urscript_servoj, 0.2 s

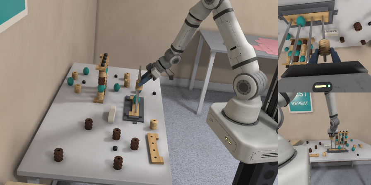R joints 60 35 124 -71 -30 30, 415 -411 218, 64 -17 -75, 25 97 0, 39. Torso joints 602. Base. Camera 876 996 916, -28 -84 -46, -96 25 12
servoj([1.0548, 0.6143, 2.1614, -1.2323, -0.5264, 0.5293])
rq_move(164)
set_torso([0.602])
set_base([0.000, 0.000, 0.0000])

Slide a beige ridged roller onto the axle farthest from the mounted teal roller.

servoj([1.0540, 0.7522, 2.1407, -1.0535, -0.5746, 0.3215])
rq_move(255)
